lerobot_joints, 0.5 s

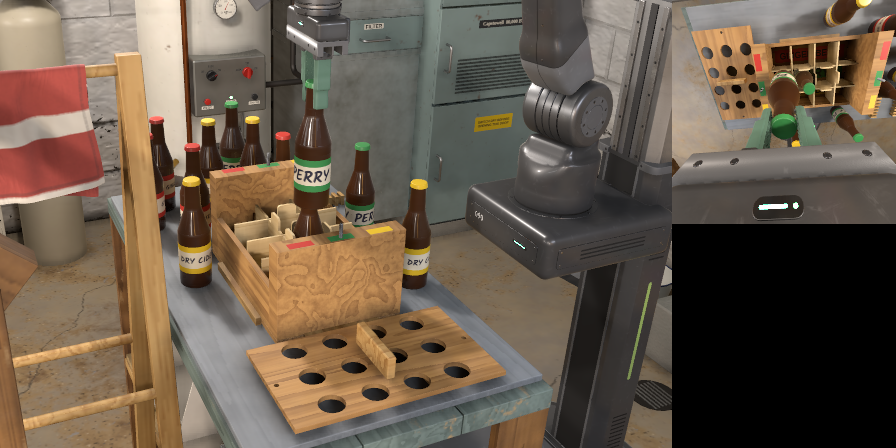R joints -13 28 68 0 84 13, 576 48 378, 0 0 -100, 0 -100 0, 29. Torso joints 528. Base. Camera 1050 1099 741, -39 -81 -44, -90 43 3
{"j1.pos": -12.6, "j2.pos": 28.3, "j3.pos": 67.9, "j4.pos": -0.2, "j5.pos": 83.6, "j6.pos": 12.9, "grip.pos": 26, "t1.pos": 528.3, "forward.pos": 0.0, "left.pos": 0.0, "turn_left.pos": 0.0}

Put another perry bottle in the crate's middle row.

{"j1.pos": -13.7, "j2.pos": 26.7, "j3.pos": 73.8, "j4.pos": -0.1, "j5.pos": 79.5, "j6.pos": 13.9, "grip.pos": 0, "t1.pos": 528.5, "forward.pos": 0.0, "left.pos": 0.0, "turn_left.pos": 0.0}
